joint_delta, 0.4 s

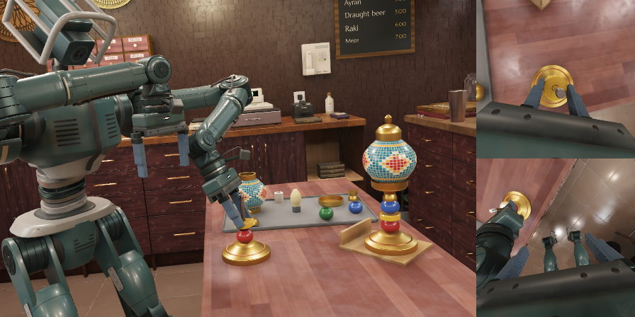R joints 101 16 -86 95 -79 96 -99, 416 -3 250, 0 0 -100, 0 -100 0, 110. L joints 97 31 -114 107 -118 74 103, 505 144 94, 42 16 -89, 34 -94 -1, 43. Torso joints 387. Base. Camera 1161 -618 430, -64 75 -18, 77 64 -8

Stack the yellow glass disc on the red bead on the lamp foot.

R501500501498502502499500 L495495490495492490507497 T497 B500500500
